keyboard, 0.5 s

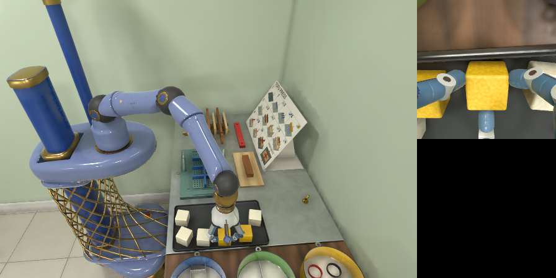R 38 770 476, 0 100 0, -87 0 49, 48, tips 0 -32 146, 29 17 146, -26 15 146. Base. Camera 817, -1 60 80, 100 2 0

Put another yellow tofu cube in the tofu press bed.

> a2 r31 w20 q6 x16 middle -1 1 0
